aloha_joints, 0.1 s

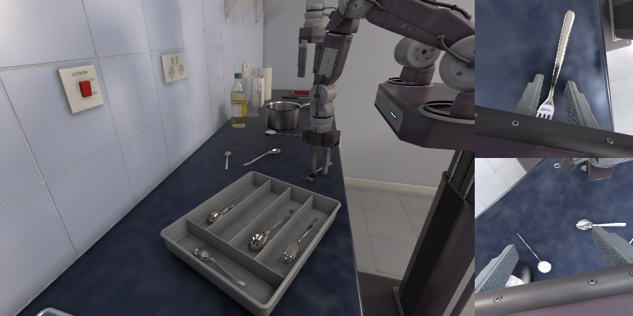R joints -8 13 102 0 66 31, 398 -143 318, 0 0 -100, 40 92 0, 110. L joints -30 55 116 1 13 91, 328 32 15, -6 3 -100, -88 46 7, 32. Torso joints 833. Camera 366 844 441, 28 -85 -44, -96 -29 -3
[-0.520, 0.958, 2.021, 0.023, 0.232, 1.584, 0.29, -0.132, 0.223, 1.772, 0.003, 1.144, 0.539, 1.00, 0.833]

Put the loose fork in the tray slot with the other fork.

[-0.520, 0.957, 2.020, 0.025, 0.233, 1.586, 0.29, -0.132, 0.225, 1.770, 0.003, 1.145, 0.539, 1.00, 0.833]
